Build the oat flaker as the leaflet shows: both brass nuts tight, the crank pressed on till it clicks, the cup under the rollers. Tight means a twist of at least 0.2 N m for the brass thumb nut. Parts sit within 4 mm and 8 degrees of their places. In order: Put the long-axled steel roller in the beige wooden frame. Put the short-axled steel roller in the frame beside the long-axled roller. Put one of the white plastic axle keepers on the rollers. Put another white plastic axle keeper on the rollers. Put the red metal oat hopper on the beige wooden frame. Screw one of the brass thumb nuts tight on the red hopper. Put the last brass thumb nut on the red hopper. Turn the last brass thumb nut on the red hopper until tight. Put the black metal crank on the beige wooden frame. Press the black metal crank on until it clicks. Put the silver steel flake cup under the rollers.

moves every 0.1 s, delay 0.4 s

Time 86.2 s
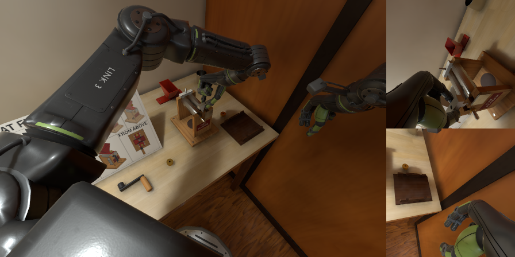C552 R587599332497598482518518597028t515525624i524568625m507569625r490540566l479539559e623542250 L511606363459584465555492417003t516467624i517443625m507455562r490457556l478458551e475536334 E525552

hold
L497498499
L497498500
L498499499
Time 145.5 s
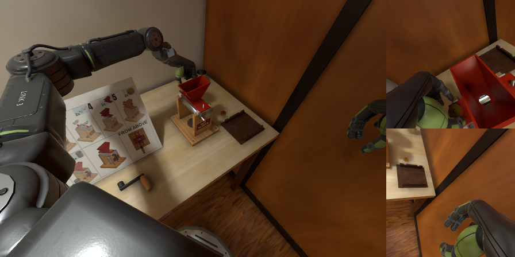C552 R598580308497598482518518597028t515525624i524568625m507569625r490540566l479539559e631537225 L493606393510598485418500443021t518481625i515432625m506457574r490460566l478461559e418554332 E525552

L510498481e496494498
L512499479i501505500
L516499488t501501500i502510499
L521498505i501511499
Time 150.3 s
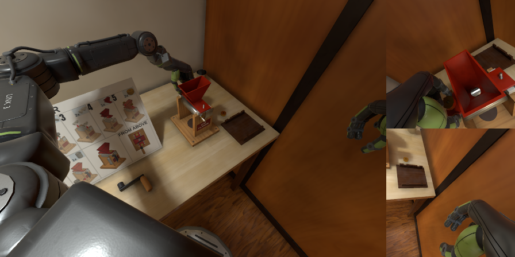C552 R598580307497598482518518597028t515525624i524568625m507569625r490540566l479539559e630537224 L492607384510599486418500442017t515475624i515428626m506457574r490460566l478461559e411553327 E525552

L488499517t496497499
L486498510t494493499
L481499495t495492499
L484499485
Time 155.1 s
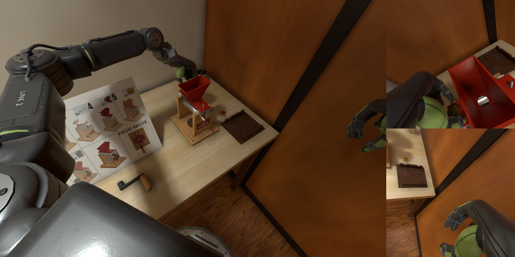C552 R598580308497598483517518597028t515525624i524568625m507569625r490540566l479539559e630537225 L495607390510598485418500442020t522479625i516432625m506457574r490460566l478461559e417554331 E525552

L493499511t486490497
L492499510t486488497
L494500501t495490497
L497499489t505501501
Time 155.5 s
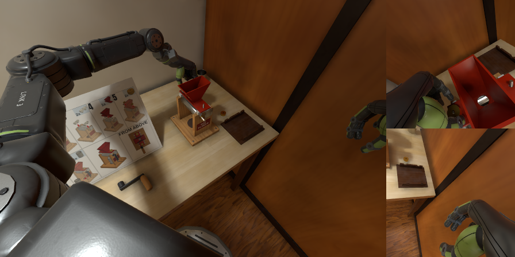C552 R598580308497598482518518597028t515525624i524568625m507569625r490540566l479539559e630537225 L494606391509598485418499442021t519480625i516432625m506457574r490460566l478461559e418554332 E525552

L500497482t508505502
L500497487t508506502
Lt506504501
Lt502502500
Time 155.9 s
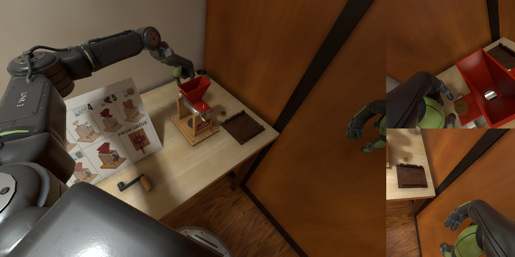C552 R598580307497598482518518597028t515525624i524568625m507569625r490540566l479539559e630537223 L492607391510598486418500442010t507469622i516432625m506457574r490460566l478461559e416554329 E525552

hold
hold
L500499498500499501500t500501500i499499500
L500498497502495502500
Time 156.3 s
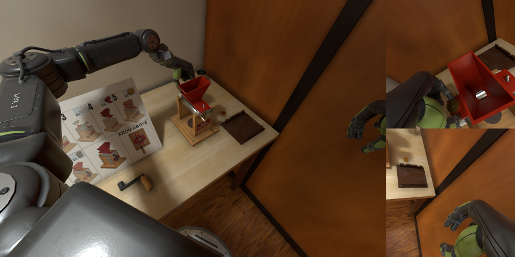C552 R598580308497598482518518597028t515525624i524568625m507569625r490540566l479539559e631537224 L492606389510599486418500443016t515475624i515431625m506457574r490460566l478461559e415554329 E525552

L500498497505491504500
L501498498506489505500i500499500
L501498497506489505500
L501499497506489505500e500491501
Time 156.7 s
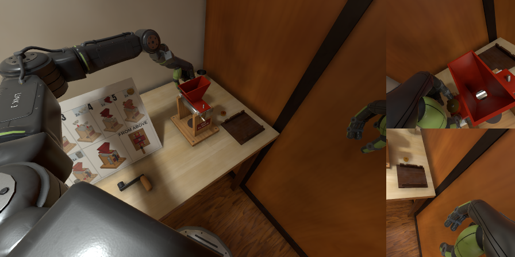C552 R598580307497598482518518597028t515525624i524568625m507569625r490540566l479539559e631537224 L492607388508599487420499440017t515476624i515431625m506457574r490460566l478461559e414553329 E525552

L501498498505490504500
L501498498503494502500
L500499498501498501500
L500499499
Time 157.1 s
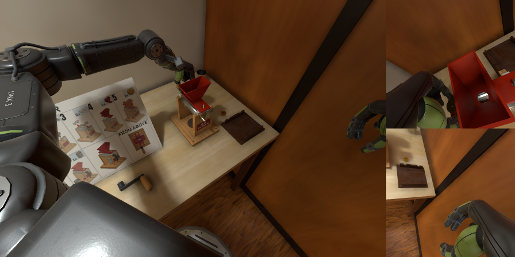C552 R598580307497598482518518597028t515525624i524568625m507569625r490540566l479539559e631537224 L492607388502600497431499427018t515476624i515430625m506457574r490460566l478461559e413550328 E525552

hold
hold
hold
Lt500495500i500504500
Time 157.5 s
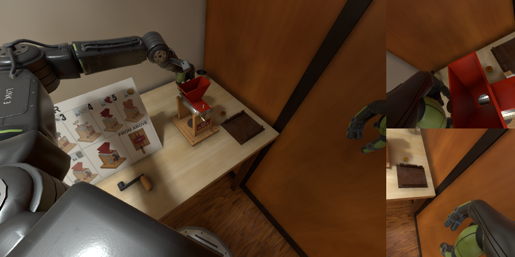C552 R598580307497598482518518597028t515525624i524568625m507569625r490540566l479539559e631537224 L493607388500600500435500424018t515476624i515430625m506457574r490460566l478461559e413549329 E525552

hold
Li500504500
Lt500496500i500504500
Lt500496500i500499500
Lt501494498i501507498
Lt502480493i503521493m500500497r500500498l501499498
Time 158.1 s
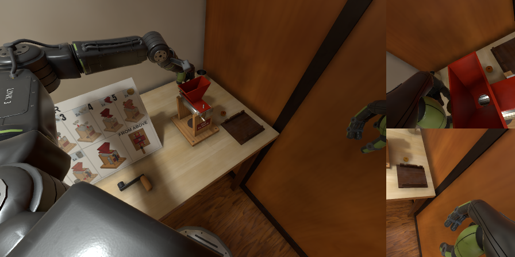C552 R598580307497598482518518597028t515525624i524568625m507569625r490540566l479539559e630537224 L493607388500600499435500424012t515472624i515433625m506457574r490460566l478461559e413549329 E525552

Lt504468486i506533486r500500497
Lt504466485i507535484m500500497l501499497
Lt504466484m500500497r500500497
Lm500500497r500500497l500500498
Lm500500497l500500498
Lt503466484m500500497r500500497l500500498
L500498499501504500500
L500498499501511500500i507534483m500500497r500499497l500499498
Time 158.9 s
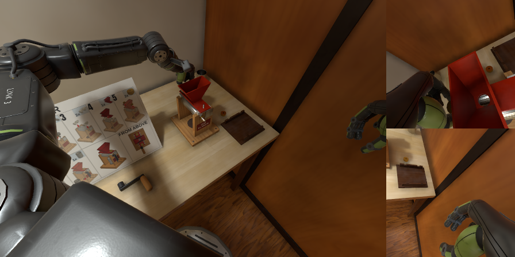C552 R598580307497598482518518597028t515525624i524568625m507569625r490540566l479539559e631537224 L493607388500600499435500424008t516469624i515435625m507457570r490460562l479460556e413549329 E525552

L500498499500515500500
L500498499500517500500
L500498498500518500500t501466484m500499498r499499498l500499498
L500498498500518500500
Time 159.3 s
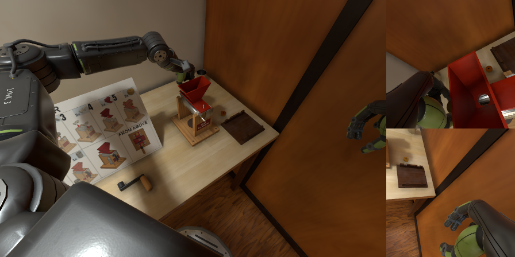C552 R598580307497598482518518597028t515525624i524568625m507569625r490540566l479539559e631537224 L493607388500600500432500427008t516469624i515435625m507457567r490460559l479460554e413550328 E525552

L500499498500518500500
L500499498500518500500t500466484i507535483m500499499r500498499
L500499498500517500500
L500499498500517500500
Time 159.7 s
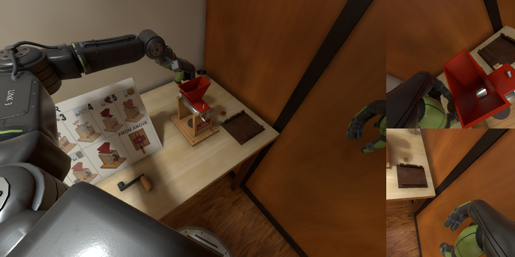C552 R598580307497598482518518597028t515525624i524568625m507569625r490540566l479539559e631537224 L492607388500600500416500446008t518469624i515435625m507456564r490458557l478459552e414551329 E525552

L501499498500518501500
L501499498500518501500t498466484e515502507
L500499497500514500500
L500499497500507500500
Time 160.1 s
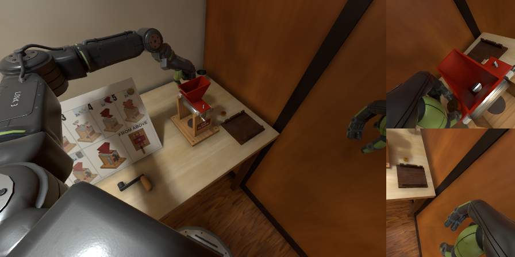C552 R598580307497598482518518597028t515525624i524568625m507569625r490540566l479539559e631537224 L492607388500600500405501469009t519469624i515435625m507455563r490457556l478458551e416554330 E525552

hold
Lt496466484
hold
L500498498500500500500
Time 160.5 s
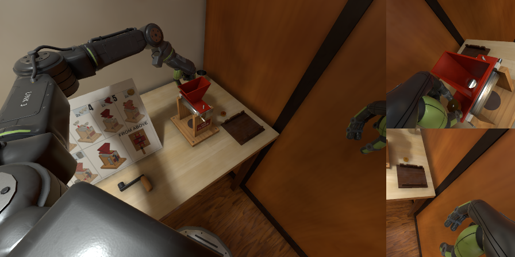C552 R598581307497598482518518597028t515525624i524568625m507569625r490540566l479539559e631538223 L492607388501600500400501490009t519469624i515435625m507455563r490457556l478458551e420555331 E525552

hold
hold
Lt495466484
L500499498500500500500
hold
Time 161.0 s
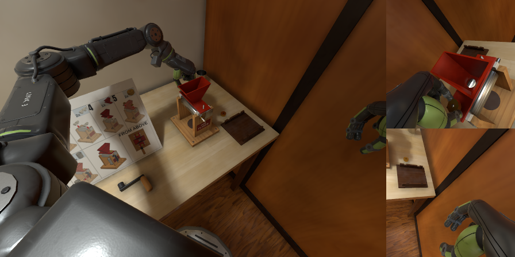C552 R598581307497598482518518597028t515525624i524568625m507569625r490540566l479539559e631538224 L492607388501600500400501490009t519469624i515435625m507455563r490457556l478458551e420555332 E525552

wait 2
L500499498500498501500t496476491i505526490
L500499497500495501500t498493498i501508498
L500499497500493500500t500501500i499499500
L500498500500491500500t502503500i495495500
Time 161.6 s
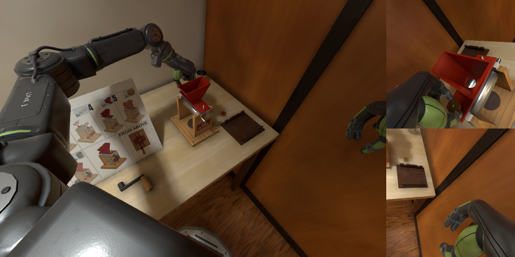C552 R598581307497598482518518597028t515525624i524568625m507569625r490540566l479539559e631538224 L492607389501600500401501489009t519469624i515435625m507455563r490457556l478458551e420555332 E525552

L499499501500491500500t502506500i498494500m500500501
L499499501501491500500t499508500i499494500m500501505r500501502l500501501
Lt498506500i500497500m500501506r500502506l501502505
L499498498500498500500t497503500m500500506r500502504l500502504
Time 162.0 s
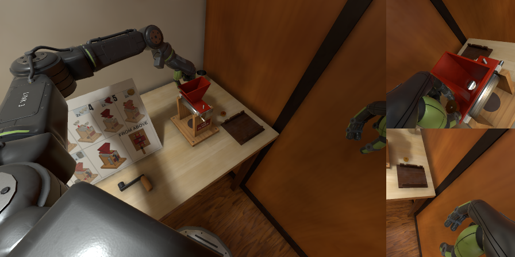C552 R598581308497598482518518597028t515525624i524568625m507569625r490540566l479539559e631538224 L493607388500600500402500479012t518471624i515433625m507455563r490457556l478458551e418554331 E525552

Lt498500500i500501500m499500506r500502506l501502504
Lm499501505r500501505l501502503
L500499499500499500500m500501504r500501505l501500505
L500499499500493500500t500492499i501508499m500500501r500500502l500499502
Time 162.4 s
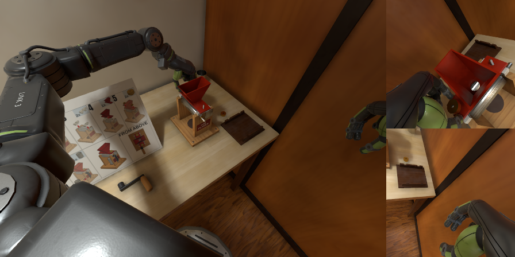C552 R598581307497598482517518597028t515525624i524568625m507569625r490540566l479539559e631538224 L492607388500600500404500471021t517478624i515428625m507456568r490459560l479460555e416554330 E525552

L500499499501485500500t499500500i500501500m500500501r500500502l500499502
L500499499501482500500t500489498i501512498m500500499r500500499l500500499
L500498499500481499500t500503501i500498501m500500501r500500501l500500501
L500498499500481499500
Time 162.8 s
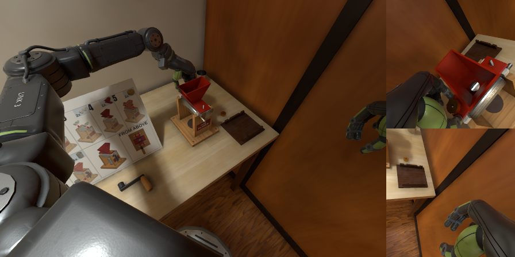C552 R598581307497598482518518597028t515525624i524568625m507569625r490540566l479539559e631538224 L492607388500600500406500466018t515476624i515430625m506457573r490460565l479461559e416553330 E525552

L500499499500481500500i499495500e499492500
L500499499500481500500i499498500
L500499499500483500500
L500499499500489500500
